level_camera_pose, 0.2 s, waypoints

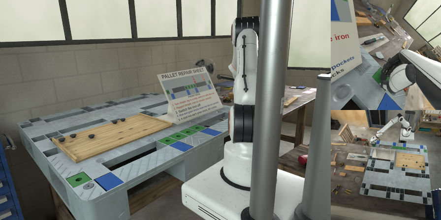R 443 395 1339, 0 100 1, 54 -1 84, 23, tips 21 44 177, 34 89 178, 9 88 178, -14 61 79, -32 60 72. Base. Camera 1396, -2 28 96, 100 6 0
R611599585500600501554499584023t500500500i500500500m500500500r500500500l500500500 B500500500

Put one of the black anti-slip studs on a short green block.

R611599584500600500554499584026t500498500i500501500m500501500r499500500l501500500
